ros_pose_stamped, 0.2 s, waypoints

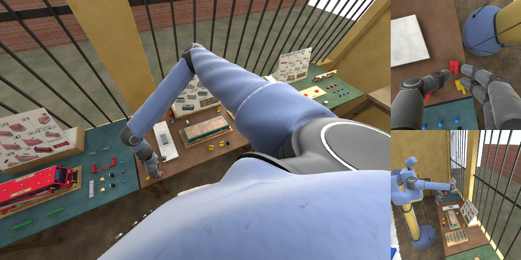R 441 65 97, -5 0 -100, -94 35 5, 19, tips 0 -21 176, 15 20 178, -15 20 178. Base. Head -27 57. Camera 120 -35 918, 49 -25 -84, -46 -89 0
pose: {position: {x: 0.4414, y: 0.0654, z: 0.0974}, orientation: {x: 0.570, y: -0.821, z: -0.017, w: 0.021}}
gripper: {position: 0.0189}
thumb: {thumb_x: 0.0000, thumb_y: -0.0215, thumb_z: 0.1763}
index: {index_x: 0.0152, index_y: 0.0199, index_z: 0.1780}
middle: {middle_x: -0.0152, middle_y: 0.0199, middle_z: 0.1780}
base: {forward: 0.0000, left: 0.0000, turn_left: 0.000}
head: {pan: -0.479, tilt: 0.987}

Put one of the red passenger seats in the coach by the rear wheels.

pose: {position: {x: 0.4385, y: 0.0723, z: 0.0804}, orientation: {x: 0.570, y: -0.821, z: -0.018, w: 0.018}}
gripper: {position: 0.0194}
thumb: {thumb_x: 0.0000, thumb_y: -0.0217, thumb_z: 0.1764}
index: {index_x: 0.0152, index_y: 0.0201, index_z: 0.1779}
middle: {middle_x: -0.0152, middle_y: 0.0201, middle_z: 0.1779}
head: {pan: -0.486, tilt: 0.984}
